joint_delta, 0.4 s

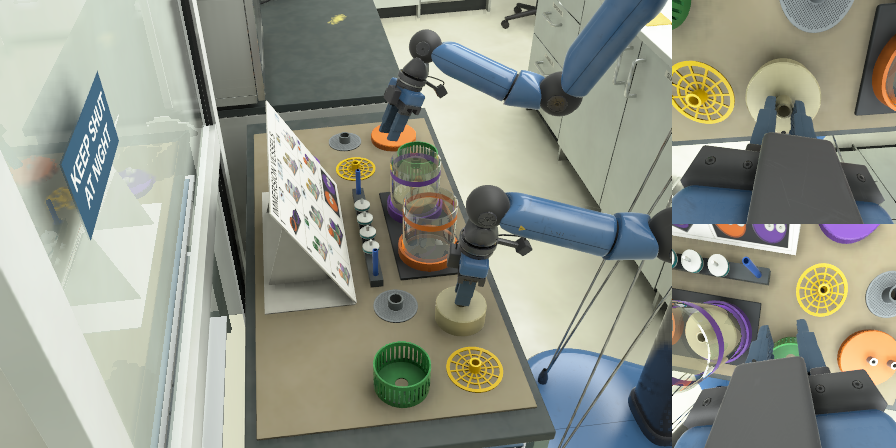R joints 28 17 93 17 -92 -44, 569 -399 149, 39 12 -91, 33 -94 2, 32. L joints -16 9 93 0 -96 1, 503 94 75, 11 -3 -99, -26 -97 0, 21. Torso joints 832. Base. Camera 796 976 1026, -5 -77 -64, -99 10 -5

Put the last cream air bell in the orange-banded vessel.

L499501506500493501479 B500500500
